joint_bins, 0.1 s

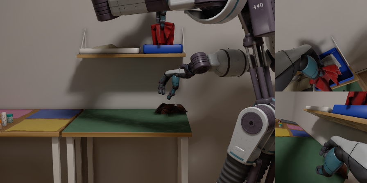R joints 31 54 -55 133 -9 -69 89, 538 -156 899, 35 18 -92, 93 -20 31, 44, tips 21 26 153, 30 90 154, 6 91 154. L joints 99 10 -69 97 64 -83 40, 634 -242 1252, -2 2 -100, -73 68 3, 0, tips 20 -44 154, 30 -64 155, 6 -63 155. Torso joints 540. Base. Camera -784 1398 1202, 69 -71 -14, -72 -70 -1

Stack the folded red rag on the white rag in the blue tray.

128 128 128 128 128 128 128 94 128 128 128 128 128 128 128 128 128 128 126 127 124 129 127 126 0 128 128 128 128 128 128 128 128 128 128 128 128 128
